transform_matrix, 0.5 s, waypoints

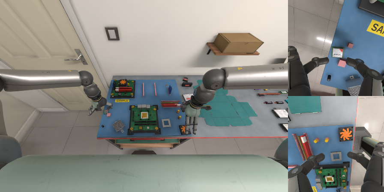R 373 -253 133, -1 0 -100, -100 -3 0, 56, tips 0 -38 135, 23 101 131, 0 36 136, -23 102 129. L 466 299 46, -1 3 -100, 24 -97 -4, 40, tips 0 34 132, 23 -100 131, 0 -24 130, -23 -101 131. Base. Head 0 54. Camera 128 0 692, 58 0 -81, 0 -100 0
right matrix: 0.031 -1.000 -0.005 0.373 -1.000 -0.031 0.001 -0.253 -0.001 0.005 -1.000 0.133; gripper: 0.056; thumb: 0.000 -0.038 0.135; index: 0.023 0.101 0.131; middle: 0.000 0.036 0.136; ring: -0.023 0.102 0.129
left matrix: 0.971 0.238 -0.012 0.466 0.238 -0.971 0.034 0.299 -0.003 -0.036 -0.999 0.046; gripper: 0.040; thumb: 0.000 0.034 0.132; index: 0.023 -0.100 0.131; middle: 0.000 -0.024 0.130; ring: -0.023 -0.101 0.131
base: 0.000 0.000 0.000
head: -0.001 0.944

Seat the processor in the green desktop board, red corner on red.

right matrix: 0.031 -1.000 -0.005 0.373 -1.000 -0.031 0.001 -0.254 -0.001 0.005 -1.000 0.133; thumb: 0.000 -0.038 0.134; index: 0.023 0.103 0.128
left matrix: 0.971 0.238 -0.011 0.466 0.238 -0.971 0.034 0.299 -0.003 -0.036 -0.999 0.046; gripper: 0.037; thumb: 0.000 0.028 0.129; index: 0.023 -0.103 0.129; middle: 0.000 -0.026 0.131; ring: -0.023 -0.104 0.128
